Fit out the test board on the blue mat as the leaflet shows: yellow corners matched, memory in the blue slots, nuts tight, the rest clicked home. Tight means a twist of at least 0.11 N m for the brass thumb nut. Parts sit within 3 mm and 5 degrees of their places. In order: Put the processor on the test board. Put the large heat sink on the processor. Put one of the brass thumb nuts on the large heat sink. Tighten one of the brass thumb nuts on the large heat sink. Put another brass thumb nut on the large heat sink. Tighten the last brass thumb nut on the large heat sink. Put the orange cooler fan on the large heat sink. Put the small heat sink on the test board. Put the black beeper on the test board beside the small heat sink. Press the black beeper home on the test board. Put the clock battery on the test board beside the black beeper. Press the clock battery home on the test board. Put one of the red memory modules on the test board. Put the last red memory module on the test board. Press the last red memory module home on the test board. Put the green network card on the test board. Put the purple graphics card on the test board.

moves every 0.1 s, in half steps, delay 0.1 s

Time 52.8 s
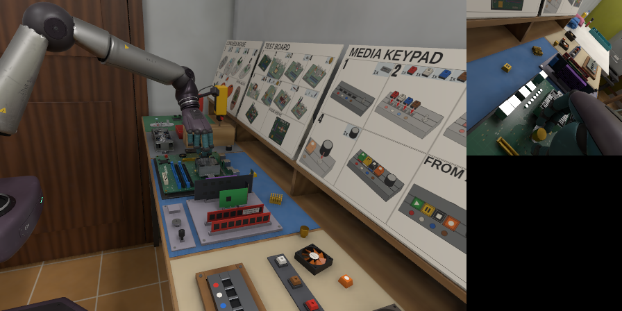C522 R479580444499600500561500421022t515527624i523566626m506564625r490540566l479539559e399498411

R497500497501354497500m501503501
R497498497501358497500m500502501e466462400
R495496497501370497500m499500500
R499496496502384499500
R501496496502394499500m500499500
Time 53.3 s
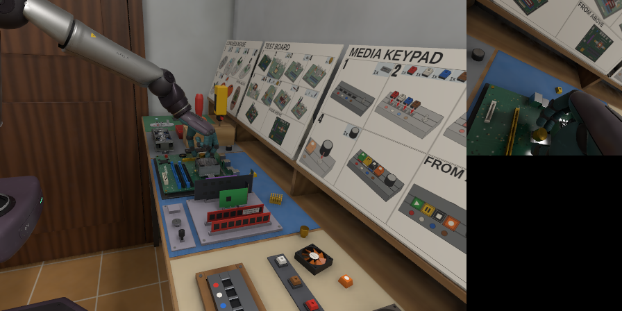C522 R478580444499600499600501509024t515527624i523566626m506566625r490540566l479539559e390488391

R503496495504398499500
R503496495504398499500
R501496497504394499500e591556364
R504494499504382501500
R503492497504368501500
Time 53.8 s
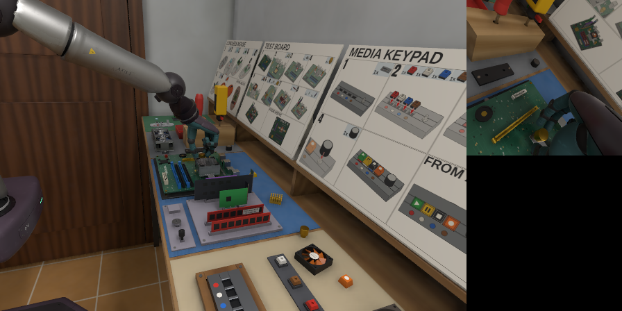C522 R478581444500600498560502580024t515527624i523566626m506566626r490540566l479539559e404495365

R505490494504358501500
R505492494504354501500t500505500i500495500m500494500
R503496495503352501500
R501502497503352503500t500505500i500494500m500494500
R501504497501352504500t500505500i500495500m500496500
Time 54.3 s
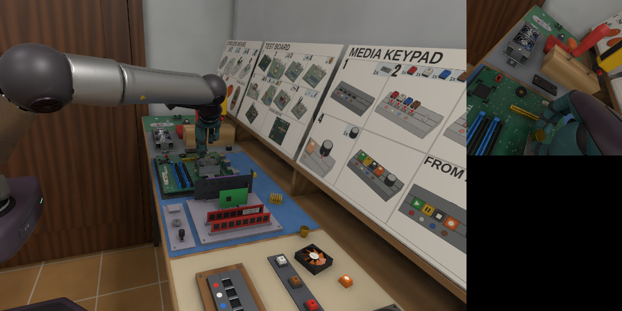C522 R479579443502600499464501593014t515531625i523561626m506560626r490540566l479539559e430521357

R499506498501366504500t500504499i500498499m500498499
R499506498499410503500t501510497i499495498m500496498r500501498l500500498
R497504497499470503500t501515494i498492496m499493496r500500497l501500497
R499502496499544503500t501516494r500500497e487486458
R499502496499598503500t501517494i499490497m500493497r500500497l501501497
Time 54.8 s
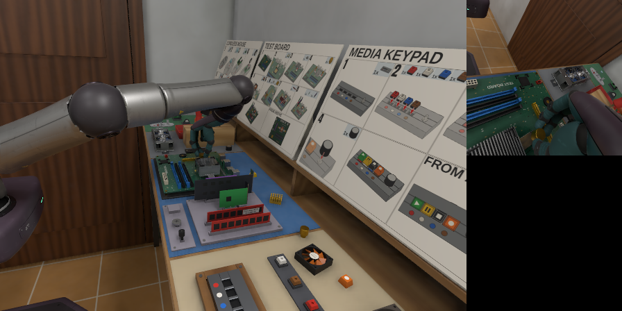C522 R479580444501600500423500563010t515533624i523560625m506557624r490540563l479539557e438531369

R497500497500632500500i499491498m500494498r500500497
R497500497501644502500t502516495r500500497l500500498
R495500497503648501500i498491497r500500497l500500498
R495502497503648501500
R495504497502648499500r500501497l500501498
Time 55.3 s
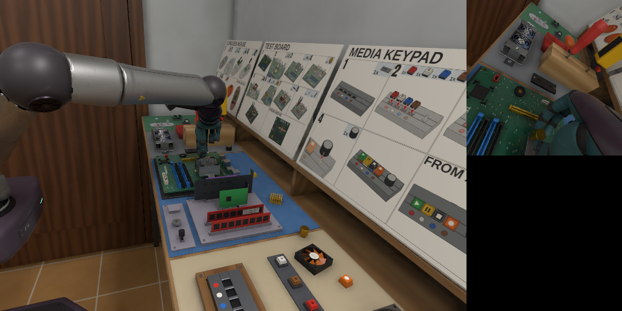C522 R479580443500600499508501600010t513533624i524559625m506558625r490540559l479540553e420511354

R495504497500644500500
R495504497502630499500t505517494l500501498
R495504497502614499500r499501499
R496502499502604499500e411450624
R496502499500602500500
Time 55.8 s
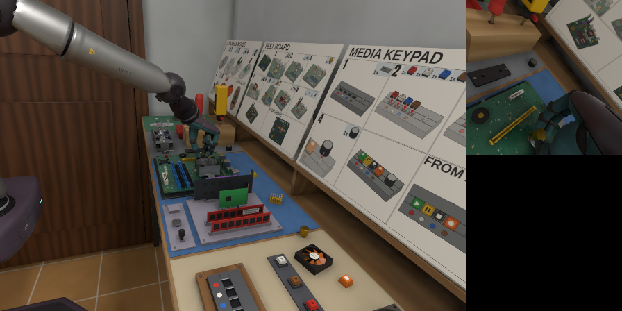C522 R479580443500600500579501561010t513534623i524559625m506558625r490542556l478541551e399491372

R496502501500602500500t506516495m500493497r500502499l500501500
R496502501499608498500
R496502501499618498500
R498502501499630498500e514526592
R499502503499640498500
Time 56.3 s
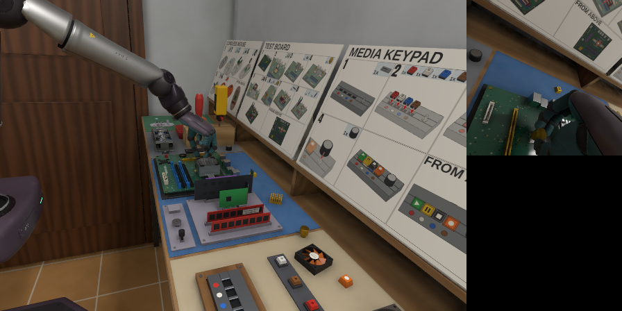C522 R479580443499600501600501490010t514534624i524560625m506558625r490543556l478542551e389488393

R499502503497646499500
R499502503498648501500
R499502503498648501500
R501502502500648500500t506516495i498491497
R501502502498634501500e584594566
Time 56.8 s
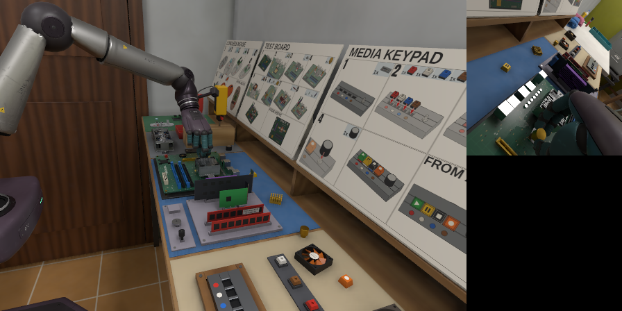C522 R479580443500600500534500406010t514534624i524559625m506558625r490543556l478542551e401502416

R501502502498592501500
hold
R500502500500518500500
hold
hold
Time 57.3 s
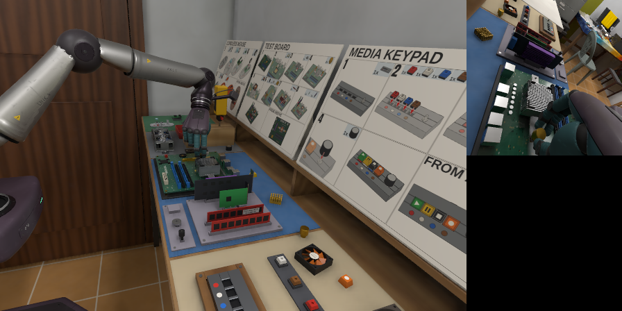C522 R479580444500600499494499400010t514534624i524560625m506558625r490543556l478542551e408510420

Rt506514496
Rt503506498i499496499m500497499
Rt500499500i500501500m500501500
Rt500497500i500503500m500503500
Rt500496500i500504500m500505500
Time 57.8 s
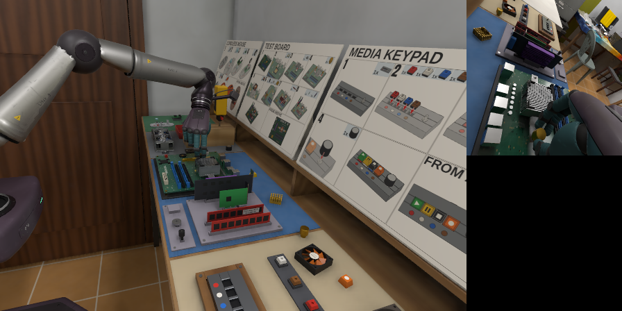C522 R479580444500600499494499400014t514532624i524562626m506560625r490543556l478542551e408510421

Rt500496500i500504500
Rt500498500
R497496499m500502500r500499501l500499501
R497496499502498499500m500502500r500499502l500500503
R497496497502466499500t501499500r500498506l500499504
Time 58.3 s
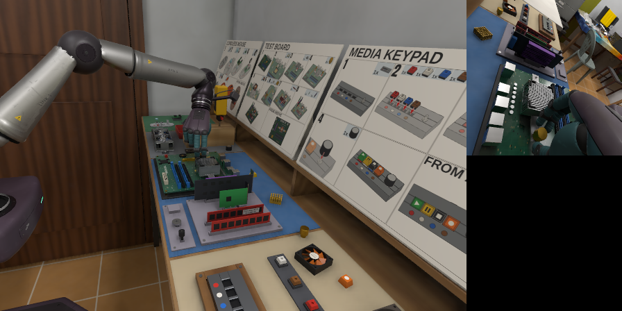C522 R479580444500600500493500400021t514529624i524566626m506564625r490543556l478542551e409511421

R499496496500420500500r500499504l501498506
R497494497500380500500r500499506
R497492497500360500500r500499505l500500502
R497494497500354500500m501502501r500499503l500500502
R499498496500352500500m501503501r500500502
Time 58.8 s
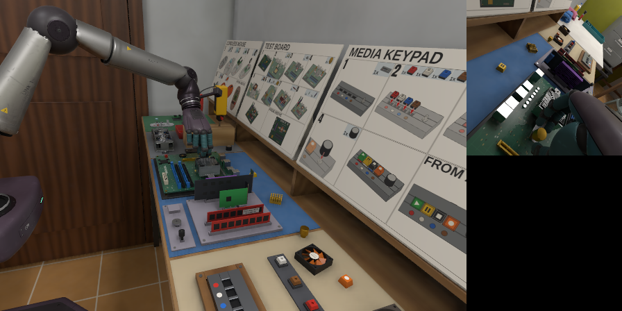C522 R479580444500600500555500416021t515528624i524566626m506563624r490540565l478540558e399500414

R497500497499354498500m501504501
R497500497501356497500l501499500e461456397
R497498497501366497500
R498496494502380499500m500499500
R499496496502392499500t500500501
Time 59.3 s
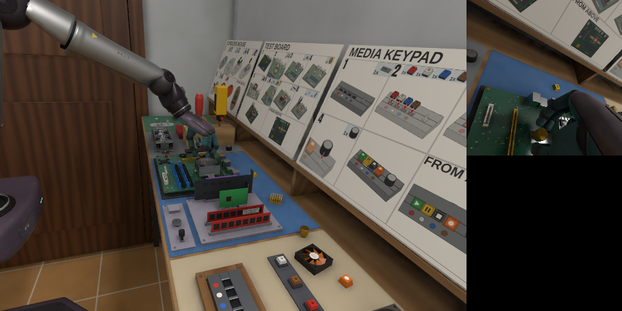C522 R479580444499600499600501502024t515528624i524566626m507567625r490541566l479539559e389488394

R501496496502400499500l500500501
R503496495504400499500
R503496495504400499500e579540377
R503496497504388499500
R503492497504374501500
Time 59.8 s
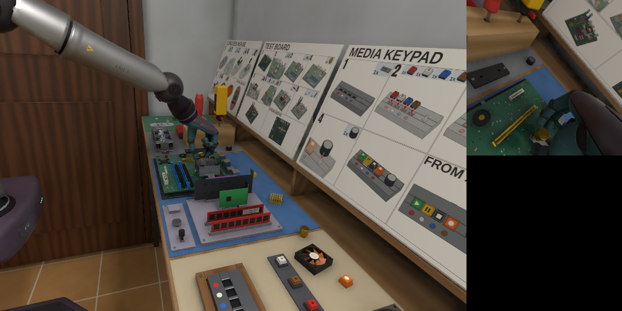C522 R478581443500600498573502568023t515528625i524566626m507566625r490541566l479539560e397490375

R503492497504362501500
R505490496504354501500t500503500i500497500m500497500
R505494496504352501500t500506500i500494500m500495500
R503498497503352503500t500506500m500495500
R501504497501352504500t500501500i500494500m500494500
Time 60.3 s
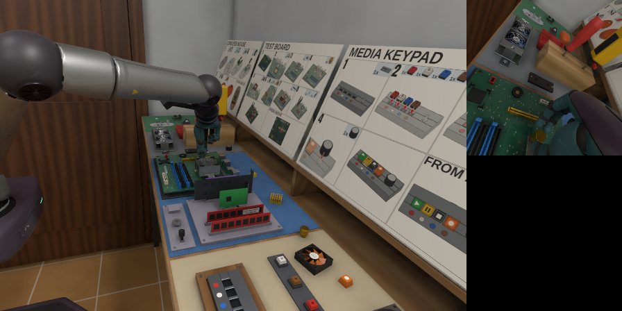C522 R479579444502600499483501599016t515531625i524562626m507562625r490541566l479539560e422512355

R499506498501354504500t500504498i500498499m499499499
R499506498501388502500t501511496i499496498m499497498r500500498l500500498
R499504496499438503500t501517494i498493497m499496497r500500497l501500497
R497500497499510503500t501517494i498492497m500494497r500500497e502504493
R497500497499574503500i498491497m500495498r500500497l501501497
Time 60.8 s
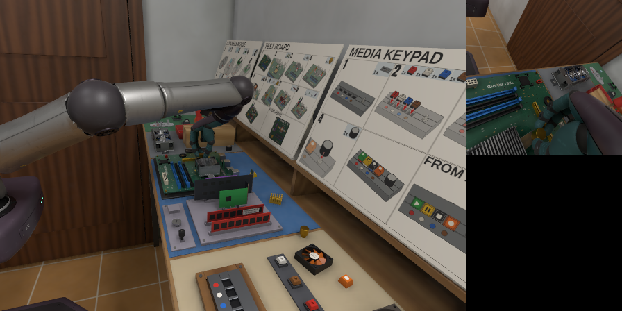C522 R480580443501600501419501558011t516534624i524561625m506559624r490541564l479539558e438531371

R497500497501618502500t501516495r500500497
R497500497500638500500r500500497l500500498
R497500497502646499500r500500497l500500498
R496500499502648499500
R496500499502648499500r500501497l500501498
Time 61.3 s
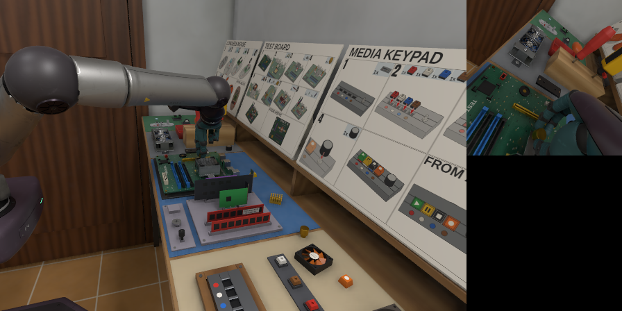C522 R479580443500600499498501600010t514534624i523560625m506559624r490540559l479540554e422512355

R496502499502646499500
R496502499502636499500
R497502499502622499500t505516495i499493498m500494498r499501499l500501499
R497502499502608499500
R497500499502602499500
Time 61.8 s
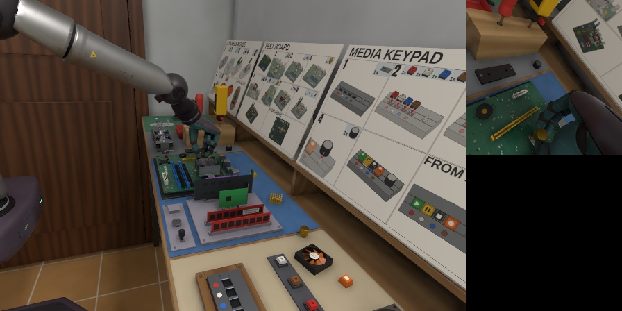C522 R479580443499600499575501567010t513534624i524559625m506559624r490542557l478541552e401492370

R496500501499598498500m500494497r500501499l500501499e441480605
R496500501499598498500
R498500501499606498500
R498500501499618498500
R501500502497632499500t506514496i498491497m500493497
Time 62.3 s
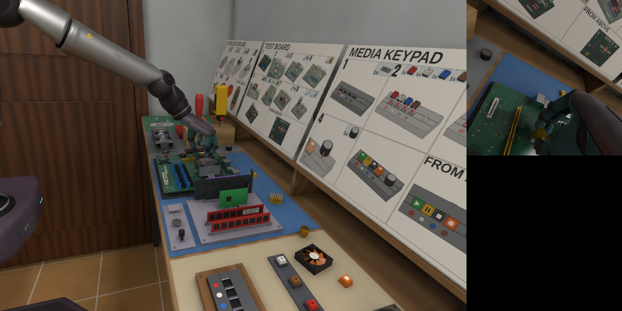C522 R479580443499600501600501502010t514535624i524560625m506560624r490543556l478542551e388487391

R501500502497640499500
R501500502497646499500
R499500503497646499500
R499500503498648501500e577586591
R501500502498648501500
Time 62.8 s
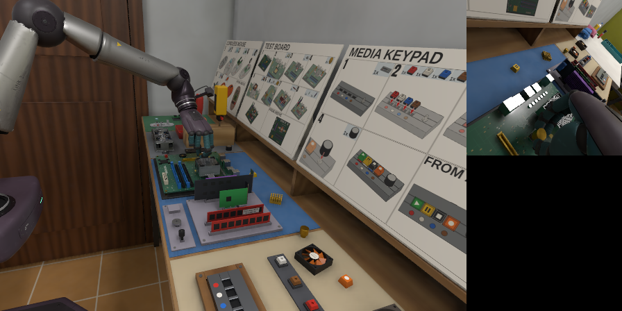C522 R479580443500600501556500417011t515534624i524559625m506559624r490543556l478542551e395496411

R500500500498622501500
R500500500498578501500
hold
hold
hold
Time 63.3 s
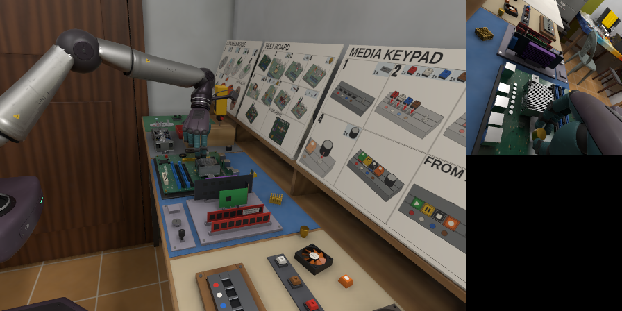C522 R479580444500600500494500400011t515534624i524560625m506559624r490543556l478542551e407510422

hold
Rt503508498i499496499m500497499
Rt501500500i500499500m500499500
Rt500498500i500502500m500502500
Rt500496500i500504500m500504500
Rt500496500i500504500m500504500
Rm500503500
Ri500502500m500501500r500499502l500499501
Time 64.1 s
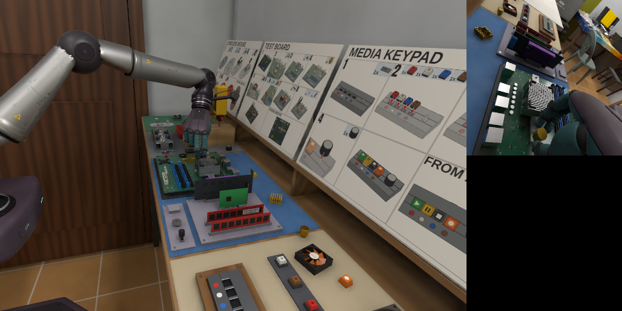C522 R479581444500600500494500400020t515529624i524564626m506564624r490543556l478542551e407511422

Rr500497503l501498505
R497498499502476499500m500501501r500498506l500499503
R497496497502430499500r500499504l501498505
R497494497500388500500l500500503
R497492497500364500500r500500502
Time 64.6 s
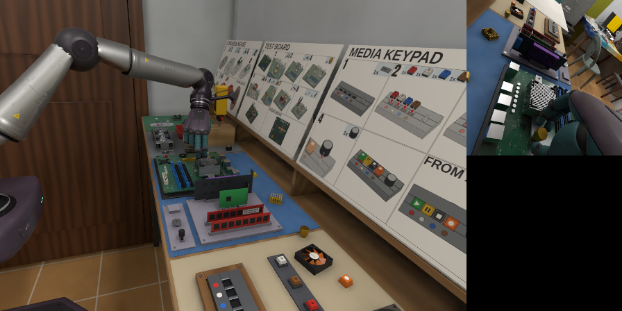C522 R479581444500600500514500401022t515529624i524566626m506565625r490540562l478540556e402504419

R499494496500354500500m500502500r500500502l500500502e428416412
R499496496500352500500r500500502
R498498494499352498500m500504501r500500502
R497498497501356497500m500504501r500500502
R497498497502364499500l501499501
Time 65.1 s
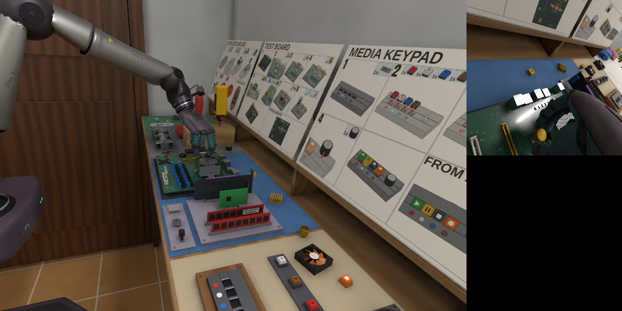C522 R479580444499600500587501451022t515529624i524566626m506565625r490540564l478540559e391491404

R497498497502378499500m500499500
R499496496501390497500m500499500
R501496496503398497500m500499500
R503496495504402499500e556516392
R503498495502402499500
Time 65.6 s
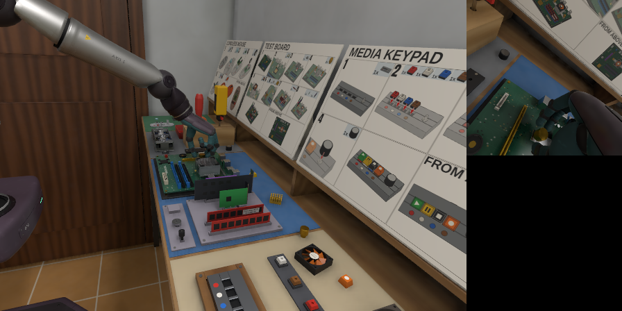C522 R478580444499600499593501536022t515528624i524566626m506566625r490540566l479539560e390487386

R503496497502394499500
R503494497504380501500
R503492497504366501500
R505490494505356503500
R505492494504352501500t500505500i500494500m500495500
